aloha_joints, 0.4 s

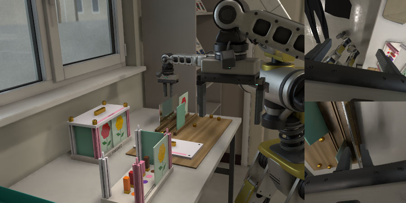R joints 93 100 -92 52 -91 90 -96, 194 -748 181, 0 0 -100, 74 -67 0, 24. L joints 134 59 -101 99 -63 112 -92, 380 300 413, 0 0 -100, 71 -71 0, 110. Torso joints 397. Base. Camera 686 859 626, -23 -93 -28, -97 25 -4
[2.333, 1.031, -1.770, 1.730, -1.100, 1.959, -1.601, 1.00, 1.630, 1.748, -1.612, 0.903, -1.590, 1.575, -1.681, 0.22, 0.397, 0.000, 0.000, 0.000]

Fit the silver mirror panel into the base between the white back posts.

[2.333, 1.030, -1.770, 1.730, -1.100, 1.959, -1.601, 1.00, 1.616, 1.749, -1.649, 0.905, -1.559, 1.535, -1.682, 0.22, 0.397, 0.000, 0.000, 0.000]
